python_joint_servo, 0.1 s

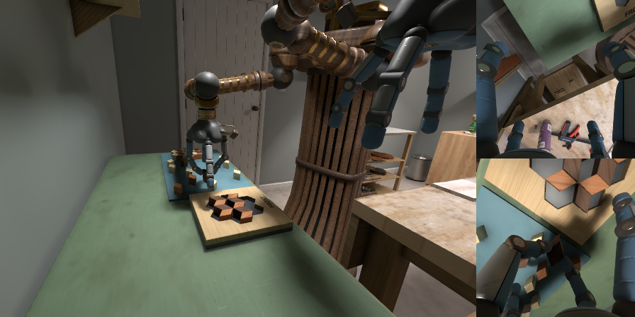R joints 24 80 -88 96 80 -93 96, 672 0 105, 0 0 -100, 91 -41 0, 23, tips 0 -21 178, 123 0 174, 0 22 178, -120 0 175. L joints -19 102 81 96 -103 -98 11, 633 529 334, 0 0 -100, 0 -100 0, 195, tips 0 110 179, 110 0 179, 0 -110 179, -110 0 179. Torso joints 297. Base. Camera 1018 635 377, -58 -76 -30, -80 59 4
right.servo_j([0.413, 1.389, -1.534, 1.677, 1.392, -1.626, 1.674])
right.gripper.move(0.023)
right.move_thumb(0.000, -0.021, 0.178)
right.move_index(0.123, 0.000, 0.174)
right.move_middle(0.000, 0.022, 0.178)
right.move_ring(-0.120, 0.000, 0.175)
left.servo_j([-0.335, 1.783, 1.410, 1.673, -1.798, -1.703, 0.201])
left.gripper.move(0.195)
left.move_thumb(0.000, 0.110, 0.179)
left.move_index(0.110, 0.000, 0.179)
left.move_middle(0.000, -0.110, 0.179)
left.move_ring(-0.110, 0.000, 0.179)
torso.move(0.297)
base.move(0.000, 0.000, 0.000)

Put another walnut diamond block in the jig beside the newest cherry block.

right.servo_j([0.378, 1.399, -1.545, 1.679, 1.401, -1.616, 1.556])
right.gripper.move(0.009)
right.move_thumb(0.000, -0.011, 0.173)
right.move_index(0.122, 0.000, 0.175)
right.move_middle(0.000, 0.006, 0.170)
right.move_ring(-0.116, 0.000, 0.177)
